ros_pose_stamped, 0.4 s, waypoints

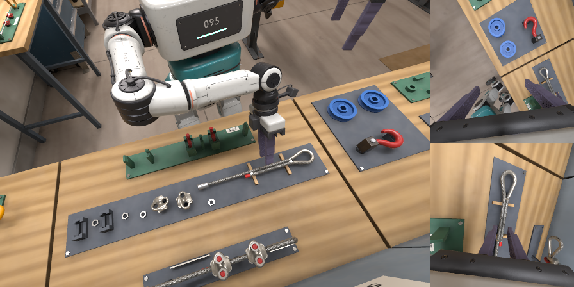R 498 19 68, 42 -6 -91, 90 -12 42, 29. L 326 327 300, 0 0 -100, 88 -47 0, 128. Base. Camera 683 -216 646, -46 16 -87, 42 91 -5
right_pose: {position: {x: 0.4979, y: 0.0192, z: 0.0682}, orientation: {x: 0.736, y: 0.641, z: 0.143, w: 0.164}}
right_gripper: {position: 0.0289}
left_pose: {position: {x: 0.3264, y: 0.3271, z: 0.2998}, orientation: {x: 0.858, y: 0.514, z: -0.002, w: 0.001}}
left_gripper: {position: 0.1280}
base: {forward: 0.0000, left: 0.0000, turn_left: 0.000}

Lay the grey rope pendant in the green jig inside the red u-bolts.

right_pose: {position: {x: 0.5183, y: 0.0140, z: 0.0229}, orientation: {x: 0.736, y: 0.641, z: 0.143, w: 0.164}}
left_pose: {position: {x: 0.3266, y: 0.3269, z: 0.2997}, orientation: {x: 0.858, y: 0.514, z: -0.002, w: 0.001}}
